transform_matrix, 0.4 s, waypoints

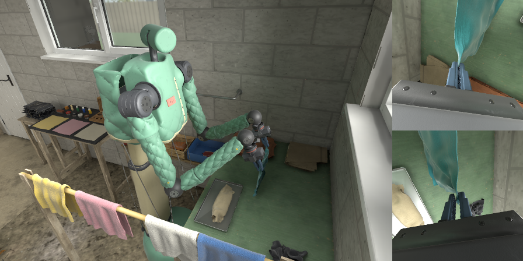R 649 -5 1067, 44 0 -90, 90 0 44, 10. L 650 227 1068, 43 0 -90, -90 0 -43, 3. Base. Camera 758 -1065 1974, -35 77 -53, 92 38 -6
right matrix: -0.002 0.900 0.435 0.649 1.000 0.001 0.001 -0.005 0.000 0.435 -0.900 1.067; gripper: 0.010
left matrix: 0.002 -0.901 0.434 0.650 -1.000 -0.002 0.001 0.227 0.000 -0.434 -0.901 1.068; gripper: 0.003
base: 0.000 0.000 0.000

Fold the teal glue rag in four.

right matrix: -0.002 0.906 0.423 0.650 1.000 0.002 0.000 -0.005 -0.001 0.423 -0.906 1.049; gripper: 0.008
left matrix: 0.002 -0.908 0.418 0.651 -1.000 -0.001 0.002 0.227 -0.001 -0.418 -0.908 1.050; gripper: 0.004
